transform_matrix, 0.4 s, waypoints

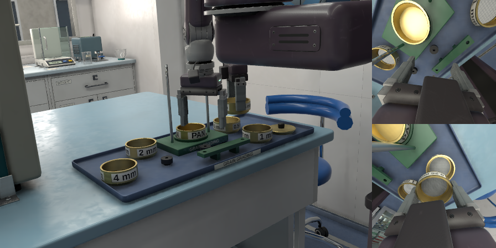R 459 -174 96, 0 -1 -100, 87 -50 0, 83. L 382 23 95, 1 -1 -100, -87 -50 -1, 94. Base. Camera -346 617 351, 77 -57 -27, -61 -79 -6
right matrix: 0.497 0.867 -0.002 0.459 0.867 -0.497 -0.007 -0.174 -0.007 0.002 -1.000 0.096; gripper: 0.083
left matrix: 0.499 -0.866 0.014 0.382 -0.866 -0.499 -0.006 0.023 0.012 -0.009 -1.000 0.095; gripper: 0.094
base: 0.000 0.000 0.000

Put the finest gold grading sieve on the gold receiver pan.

right matrix: 0.496 0.868 -0.007 0.409 0.868 -0.496 -0.001 -0.089 -0.004 -0.006 -1.000 0.104; gripper: 0.072
left matrix: 0.500 -0.866 0.008 0.412 -0.866 -0.500 -0.003 0.105 0.007 -0.006 -1.000 0.089
